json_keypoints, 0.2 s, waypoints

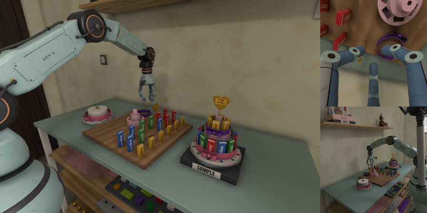R 652 0 1008, 4 -1 -100, 19 98 0, 34, tips 0 -25 147, 22 12 147, -22 12 147. Base. Camera -73 -555 1286, 79 51 -34, 55 -84 0
{"arm": {"points": [646.9, 0.9, 1127.4, 646.5, -26.2, 1007.5, 656.6, 26.6, 1007.6], "thumb": [0.0, -25.0, 146.5], "index": [21.6, 12.2, 146.9], "middle": [-21.6, 12.2, 146.9]}, "base": [0.0, 0.0, 0.000]}

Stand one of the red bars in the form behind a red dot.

{"arm": {"points": [663.6, -64.6, 1126.6, 666.1, -92.1, 1006.7, 673.3, -38.4, 1006.8], "thumb": [0.0, -24.8, 146.5], "index": [21.4, 12.1, 146.9], "middle": [-21.4, 12.2, 147.0]}}
